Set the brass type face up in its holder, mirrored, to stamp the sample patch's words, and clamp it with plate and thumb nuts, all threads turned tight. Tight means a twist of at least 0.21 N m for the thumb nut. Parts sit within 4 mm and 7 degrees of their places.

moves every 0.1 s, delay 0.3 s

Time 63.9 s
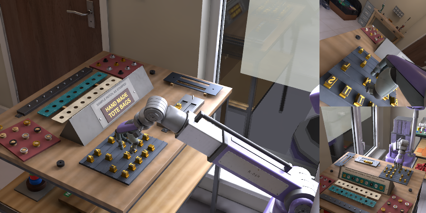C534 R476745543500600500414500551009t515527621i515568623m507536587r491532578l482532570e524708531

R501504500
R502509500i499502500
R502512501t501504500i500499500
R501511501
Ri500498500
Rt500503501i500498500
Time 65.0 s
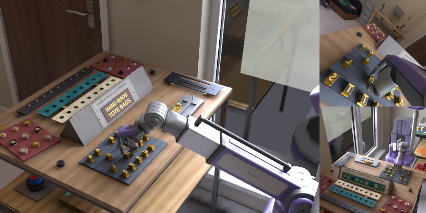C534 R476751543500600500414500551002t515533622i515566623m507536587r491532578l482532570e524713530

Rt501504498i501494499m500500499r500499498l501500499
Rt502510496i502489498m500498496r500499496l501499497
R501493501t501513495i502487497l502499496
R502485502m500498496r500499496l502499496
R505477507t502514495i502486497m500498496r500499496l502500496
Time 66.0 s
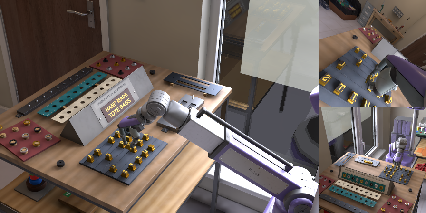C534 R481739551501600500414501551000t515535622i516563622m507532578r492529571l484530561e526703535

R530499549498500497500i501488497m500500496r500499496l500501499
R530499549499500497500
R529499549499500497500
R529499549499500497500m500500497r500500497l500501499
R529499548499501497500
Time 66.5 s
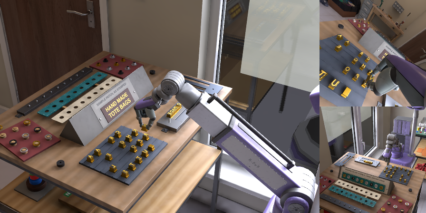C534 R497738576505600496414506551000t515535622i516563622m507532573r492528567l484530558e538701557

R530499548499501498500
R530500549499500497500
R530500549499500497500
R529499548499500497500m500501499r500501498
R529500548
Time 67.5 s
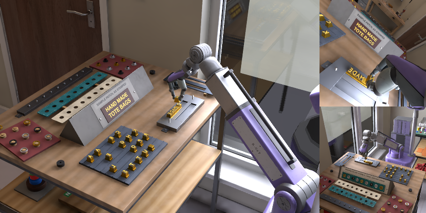C534 R527740625511599492415514551000t515535622i516563622m507533570r492529564l483531556e560700600

hold
hold
hold
hold
R500499499
hold
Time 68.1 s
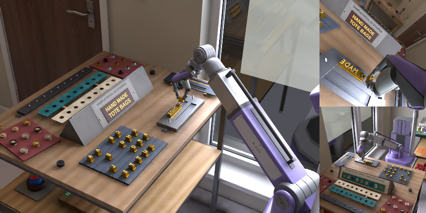C534 R528743626512599493415514551000t515535622i516563622m507533570r492529564l483531556e561703603

R500499499
hold
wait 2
R501503500501501500500
R501507500501502501500
R501509499501501501500
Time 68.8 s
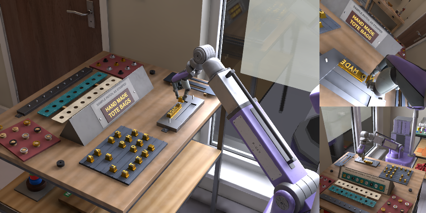C534 R528743626512599493415514551000t515535622i516563622m507533570r492529564l483531556e561703603

R501509499
R500508500
R500506500
R499503500
R499501500
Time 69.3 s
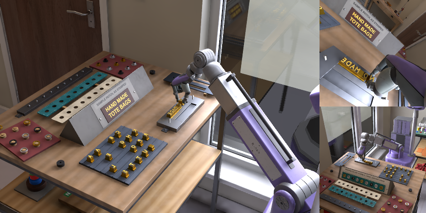C534 R528748626511599494416512552000t515535622i516563622m507533570r492529564l483531556e562708601

R500501499502500503500
R502502498504500507500
R503502497505500509500
R503503498504500508500
R502501499503500505500
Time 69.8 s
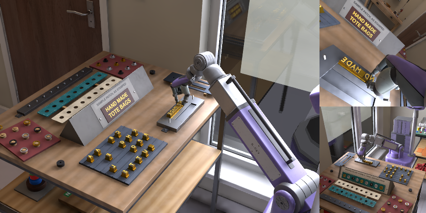C534 R528749626506600497415507552000t515535622i516563622m507533570r492529564l483531556e564710599

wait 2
Rt501511496i501491498
Rt500504499i500497500r500500499
Rt500499500i500501500r500500499
R501499500r499500500
R500494499t500499500r499500500
R499487498t500499500i500501500r500500499
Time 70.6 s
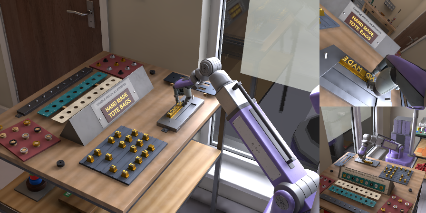C534 R528750625499600501415498553000t515535622i516564622m507533570r492529564l483531556e568713597

R492479492t500497500i499503501r501500500
R484476484t500493500i499505501m500500504r500500503l500499504
R475481474t500494500m500501505r499501506l499500505
R468490466i500501500m500502511l500500506
R463495462m500501506r499503506l500500506
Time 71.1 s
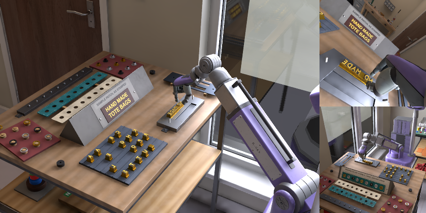C534 R526743623499600501415498553003t515531622i515566623m507533570r493529565l483531557e564707594

R462498461499500500500m500500507r500502505l500501507
R461499460m499501506r500501503
R462500460499499500500r500500502l500502504
R462500460r500500502l500501502
R462499460m500501502l500501502
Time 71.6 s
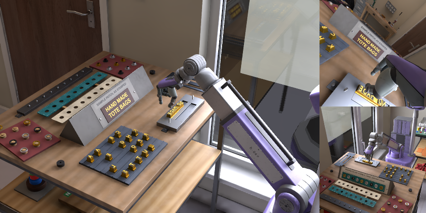C534 R507740604499600501415499553009t515526622i515568623m507534581r492531574l482531566e548704578

R461499460m500501502r500500502
R462499461
R462499461m500501501l500500501
R462499461499499500500l500500502
R462500461
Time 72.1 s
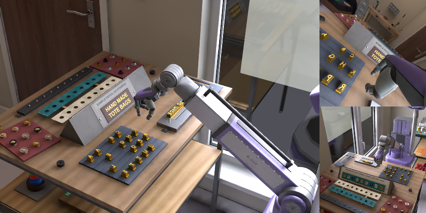C534 R486740583500600501415500552010t515526622i515568623m506536586r492531578l482533569e529703561

R462500460
R463499461
R463500462
R466505465
R471510470
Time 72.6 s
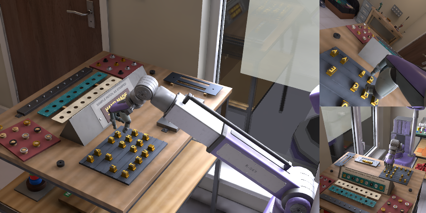C534 R462740560500600500414500552011t515526622i515568623m506536587r492531578l482532571e509702544

R483512482
R493512492
R499507498
hold
hold
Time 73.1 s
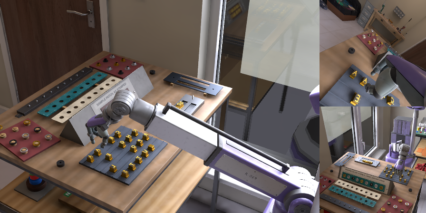C534 R449745547500600500414500552011t515526622i515568623m506536587r492531578l482532571e498706534

hold
hold
hold
R502499501
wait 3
R501504501
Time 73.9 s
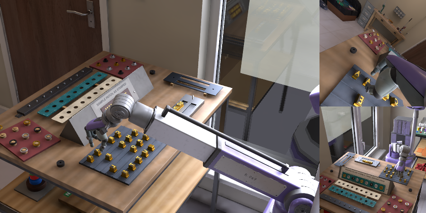C534 R449746547500600500414500551011t515526622i515568623m506536587r492531578l482532571e498707534

R502509500t500502500i500499500
R502511500t500506500i500496500
R501509500
R501505500t500505500i500496500
Rt500505500i501495500
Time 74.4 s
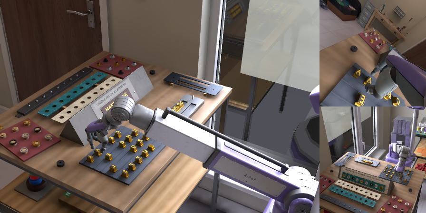C534 R450750547500600500414500551006t515530622i515566623m506536587r492531578l482532571e498710534

Rt500505500i501495499
R501499501t500502499i500498500
Rt501507497i501493499m500499498r500499497l501500498
Rt502512495i502488497m500498496r500499496l501499496
Rt502513495i502486497m500498496r500499496l502499496
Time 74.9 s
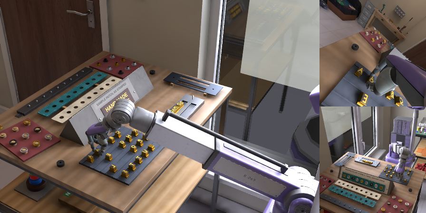C534 R450751547500600500414500551001t515533623i516563622m506536587r492531578l482532571e498711534

Rt502514495i502486496m500498496r500499496l502499496
R501498500t501513495m501498496r500499496l502500496
R501493500m501499496r500499496l501499496
R502486502m500499496r500499496l501499496
R506477506m500499496r500499496l500499496
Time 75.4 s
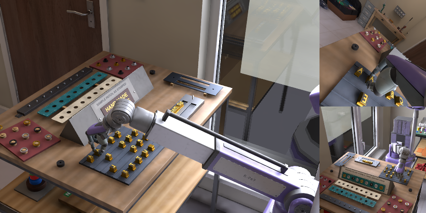C534 R450751547500600500414500551000t515534622i516562622m506533581r492530573l483531564e498711534

R512472511m500499496r500499496
R520476520m500499496r500499496l500500498
R528483529500500499500m500499496r500500496l500501498
R534491536499500498500
R536496538499500498500m500500497r500500497
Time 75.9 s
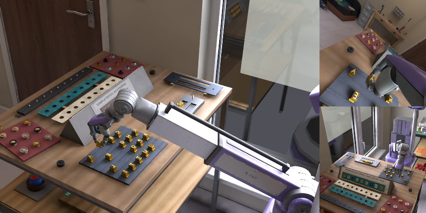C534 R454740552500600500414500551000t515534622i516562622m507532575r492528568l483530559e502702538

R538498540499500498500
R538498540499500498500
R538499539499500497500t502514495m500501498r500501498
R538500539499500497500
R537499540499501498500
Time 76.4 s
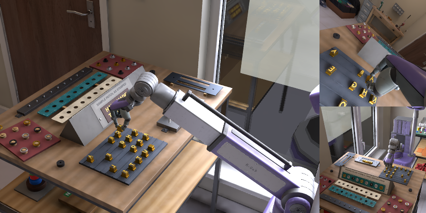C534 R475738573503600498414504551000t515534622i516562622m507532571r492528565l483531557e518700555

R537498540499501498500
R538499540499500497500
R538500539499500497500
R538499540499500498500
R537499539499500498500
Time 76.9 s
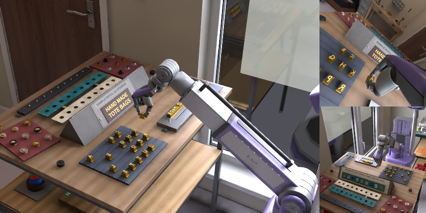C534 R496738594508600495415509551000t515534622i516562622m507533570r492529564l483531557e534700573

R537499539499500497500
R537499539
R538499540500500498500
R537500538500500498500
R534504535
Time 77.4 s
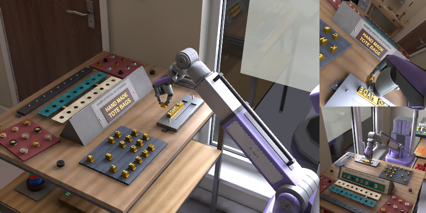C534 R514738613511599493415513551000t515534622i516562622m507533570r492529564l483531557e549699591

R529507530
R519510519
R509511509
R503507502
hold
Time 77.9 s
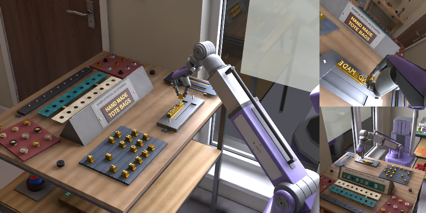C534 R530741629512599492415514551000t515534622i516562622m507533570r492529564l483531557e562701605

hold
hold
hold
hold
hold
R500500500
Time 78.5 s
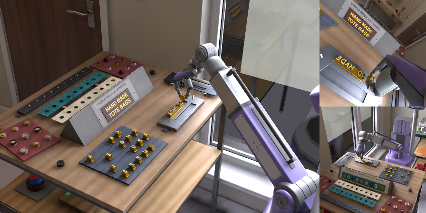C534 R530743630512599493415514551000t515534622i516562622m507533570r492529564l483531557e563703606

hold
R500499500
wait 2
R500503500501501501500
R500507500
R500509499501501501500
R501509500
R501508500
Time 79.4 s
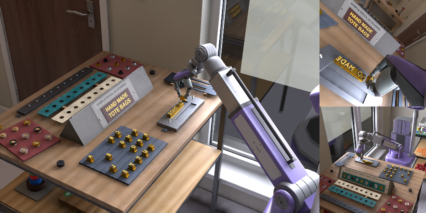C534 R530744630512599494415513552000t515534622i516562622m507533570r492529564l483531557e563705605

R500506500
R499503499
R499501500
R500501499502500504500
R502501498504500507500t503514495i502487497
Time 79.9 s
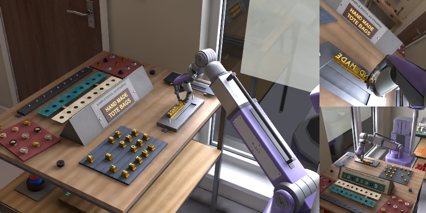C534 R530749629511599494416513552000t515534622i516562622m507533570r492529564l483531557e563708604

R503502497505500508500
R503502498505500508500
R502502499
hold
hold
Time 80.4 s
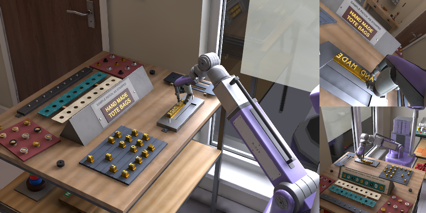C534 R530750629502600500415502553000t516534622i516562622m507533570r492529564l483531557e568713600

Rt501507498i501493499
Rt500501500i500501500r500501500
Rt500499500r500501500
R501499499r500499500
R500494499t500498500i499500500r500499500
R499487498i500501500
R495480493t500495500i499505501m500500501
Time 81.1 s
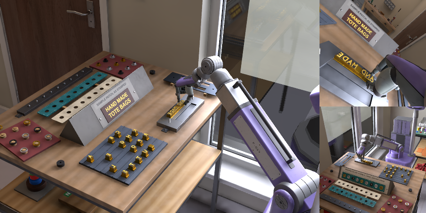C534 R530750629499600501415499553000t515533622i516564623m507533570r493529565l483531557e569713600

R489478487t500494500m500502505r499500503l499501504
R481481478t500496500m500501510r499502509l500500508
R475488470i500501500m499502512l500499508
R469494464r499501506l500501507
R466497460499499500500m500502504r500501503
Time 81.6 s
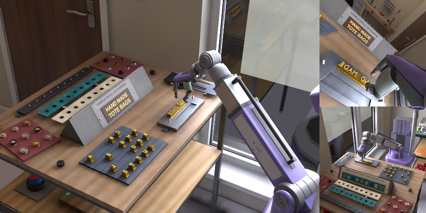C534 R525741623499600501415499553009t515527622i515569623m507534575r492529569l482531561e564705595

R465499458m500501503r500501503l500502504
R465499458m500501503
R465499459r500500502
R465499459m500501502
R465500459l500500501
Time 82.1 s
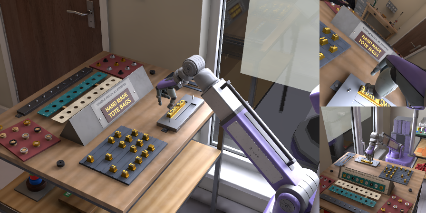C534 R505739600500600501415499552010t515527622i515569623m506536585r492531577l482533569e549704579

R466500459499499500500l500500501
R466500459l500500501
R466501459l500500501
R470505464
R476510472
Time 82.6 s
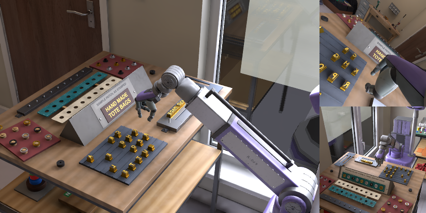C534 R487739580501600501414500552011t515527622i515569623m506537587r492531578l482532570e532703561

R486512483499500501500
R494512493
R500507498
R501502500
hold
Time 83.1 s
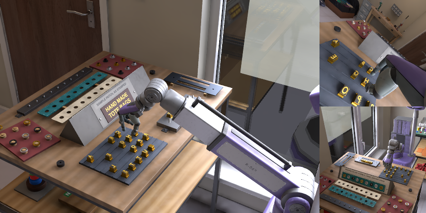C534 R476745568500600500414500552011t515527622i515569623m506537587r492531579l482532570e523707551

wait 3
R502499502
hold
R501499501
hold
hold
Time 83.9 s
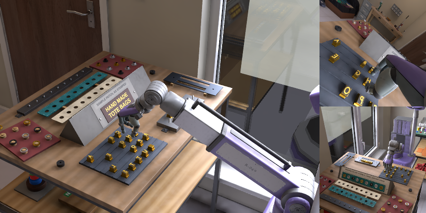C534 R476745568500600500414500552011t515527622i515569623m506537587r492531579l482532570e523708551

R501504500
R501510500t500502500i500499500
R501512500t500505500i500496500
R501511500i500495499
R501506500t499504500i500495499
Rt499504500i500498500
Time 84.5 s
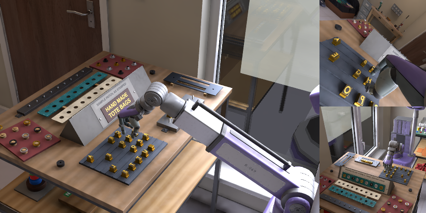C534 R476748568500600500414500552009t515528622i515568623m506537587r492531579l482532570e523711551

R501499501t500504500i500501500
Rt501502499i500503500
Rt501506497i501497499m500499498r500500497l501500499
Rt501510496i501491498m500498496r500499496l501499496
Rt501511496i501489498m500498496r500499496l502499496
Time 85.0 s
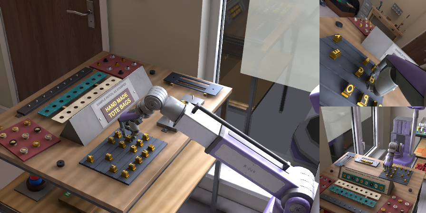C534 R476751568500600500414500552002t515534622i515565623m506537587r492531579l482532570e523713551

Rm500498496r500499496l502499496
R501498500i502489498m500498496r500499496l501499496
R501494500t501513496i502488497m500499496r500499496l501499496
R502487501m500499496r500499496l501499496
R505479505m500499496r500499496l501500496
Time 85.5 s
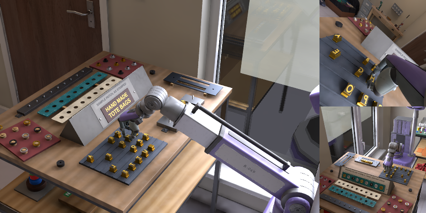C534 R476751568500600500414500552000t515536621i516564622m506534582r492530574l483531565e523713551

R509474510m500499496r500499496
R514477516500499499500m501499496r500499496l500500498
R519482523m501499496r500499496l500500498
R525489531499500499500
R530494537498501498500i502487497m500500497r500500497l500501499
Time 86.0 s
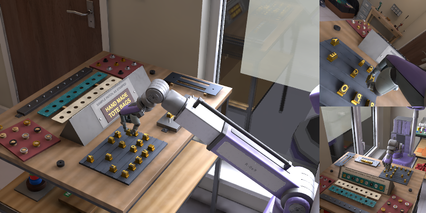C534 R480741571500600500414500551000t515536621i516564622m507532575r492528568l484530559e526704554

R533498540498500497500
R534499541499500497500
R534499541499500497500
R534499540499501497500m500500499r500501498
R534499541499501497500
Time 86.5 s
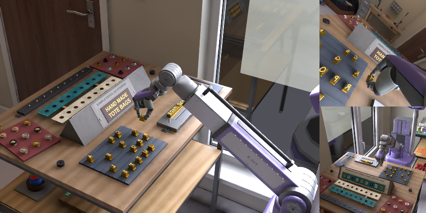C534 R495738590504600497414505551000t515537621i516565623m507532571r492528565l483531556e538701571

R534499541499500497500
R533500540499500497500
R533500540499500497500
R534500540499500497500
R533500540499500497500
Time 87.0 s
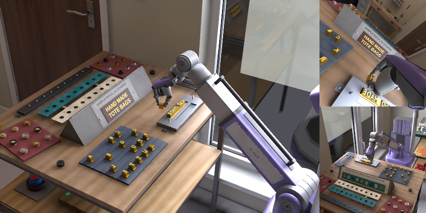C534 R512738609508600494415510551000t515537621i516565623m507532570r492529564l483531556e551700590

R530504536
R526508531
R517510520
R508510508
R503506502t502511496
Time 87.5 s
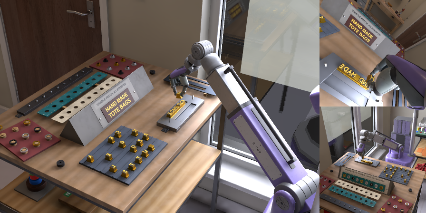C534 R530740631512599492415514551000t515537621i516565623m507532570r492529564l483531556e563701607

hold
hold
hold
hold
hold
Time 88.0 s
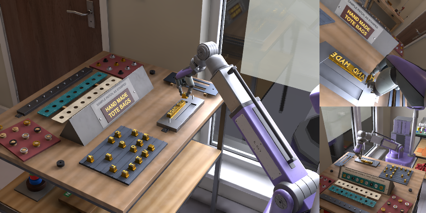C534 R532743633512599493415514551000t516537621i516564623m507532570r492529564l483531556e564703609

R499499499
hold
R500500499
hold
hold
R502503499501501501500
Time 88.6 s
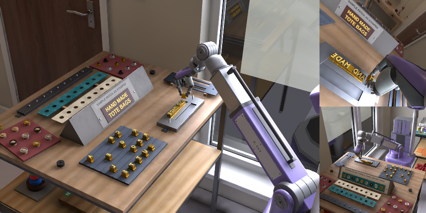C534 R532743633512599493415514551000t516537621i516564623m507532570r492529564l483531556e564703609

R502507499502502502500
R501509498
R500509498
R500507499
R501505500
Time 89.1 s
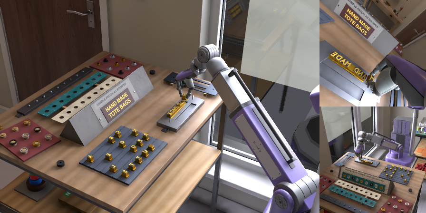C534 R532746633510599494416512553000t516537621i516564623m507532570r492529564l483531556e565706607

R500503501
R499501501501500501500
R500501500502500504500
R502502498504500507500
R503503498505500508500
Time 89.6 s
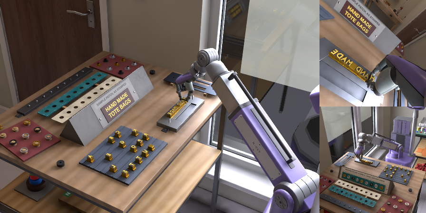C534 R532749633510599495416511553000t516536621i516564623m507532570r492529564l483531556e565709607

R504503498505500507500t503512496i501487497
R503501499503500505500
hold
hold
R500501500
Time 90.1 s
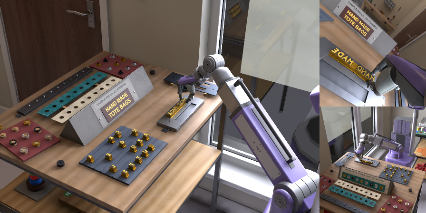C534 R533750632498600502415497553000t516537621i515564623m507532570r492529564l483531556e571713602

Rt501509497i501490498
Rt500503499i500497499
Rt500499500i500501500r500500501
Rr500500501
R500499500t500499500r500500499
R500494500t500498500i500501500r500500499
R500488498t500496500i500503500
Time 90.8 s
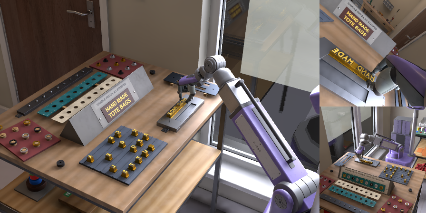C534 R533750632498600502415497553000t516536621i515566623m507532570r492529565l483531556e571714602

R497480491
R492476483t500495500m500500503r500500503l500499503
R486480471t500495500m499501507r499501507l499500505
R482488461m499500509r499501505l499501510
R479494454t500498500i500499500m499503510r499502508
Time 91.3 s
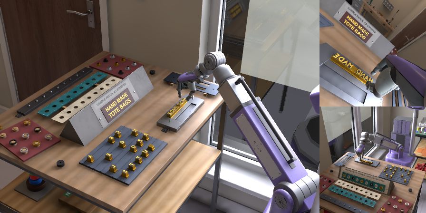C534 R531743629498600502415497553004t516531621i515569623m507532571r493529565l483531557e570707599

R477498453499499500500t499499500r500501503l500501504
R477499452m500503505r500501503l500501502
R477499452m500501503r500501503l500501502
R477499452499500500500m500501503
R478500453r500500502l500500504
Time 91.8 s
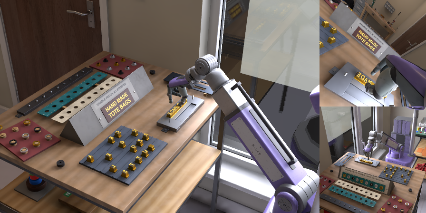C534 R519739605498600502415498553009t515527621i515569623m506535583r492531574l482532566e561705580

R478500452m500501502
R477499452499499500500
R477499453
R477499453
R478500453
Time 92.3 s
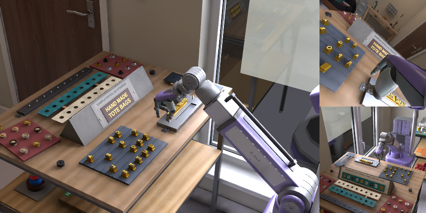C534 R505739577499600502415498552010t515527621i515569623m506536587r492531578l482532570e550705559

R478500453498499500500
R478499453
R478499453
R478499453499500500500
R477499453
